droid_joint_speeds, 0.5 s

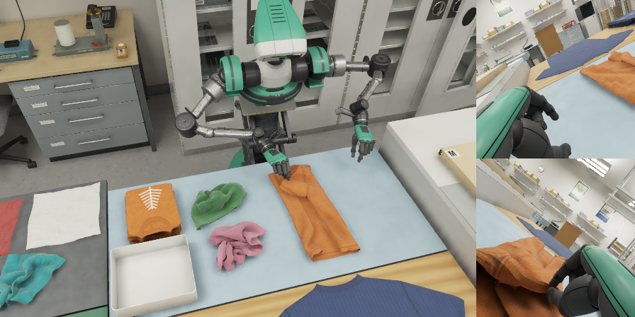R joints 65 52 -71 128 -5 -55 75, 565 -56 849, 58 20 -79, 75 24 61, 0, tips 15 42 123, 16 55 124, 6 45 63, -11 43 56, -22 42 51. L joints 90 87 -79 131 39 -41 72, 553 249 902, 39 -23 -89, -92 -4 -39, 24, tips 15 -20 125, 15 -74 126, 6 -44 74, -10 -40 66, -22 -39 59. Torso joints 148. Base. Camera 1601 -457 2077, -69 13 -71, 19 98 -1

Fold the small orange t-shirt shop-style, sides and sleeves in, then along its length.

[-0.05, -0.04, -0.05, -0.05, -0.20, 0.07, 0.15, 1.00, 0.000, 0.000, 0.000, 0.000, 0.000, 0.000, 0.000, 0.000, 0.000, 0.000, 0.000, 0.000, 0.000, 0.000, 0.000, 0.01, 0.00, 0.00, 0.00, 0.01, 0.00, 0.00, 0.75, 0.000, 0.000, 0.000, 0.000, 0.000, 0.000, 0.000, 0.000, 0.000, 0.000, 0.000, 0.000, 0.000, 0.000, 0.000, -0.002, 0.000, 0.000, 0.000]
